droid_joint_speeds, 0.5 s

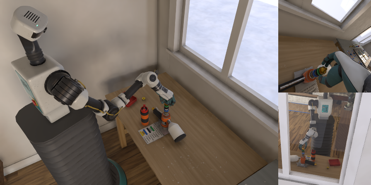R joints 29 -4 77 -35 -87 59, 551 -292 240, 1 1 -100, 47 -88 -1, 36, tips 15 21 124, 24 72 125, 6 72 126, -10 41 66, -21 39 60. Torso joints 454. Base. Camera -225 -914 1213, 49 56 -66, 72 -69 -5

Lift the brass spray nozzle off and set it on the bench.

[0.66, 0.01, -1.16, 0.09, -0.65, 1.76, 0.63, 0.000, 0.000, 0.000, 0.000, 0.000, 0.000, 0.000, 0.000, 0.000, 0.000, 0.000, 0.000, 0.000, 0.000, 0.000, 0.000, 0.000, 0.000, 0.000]
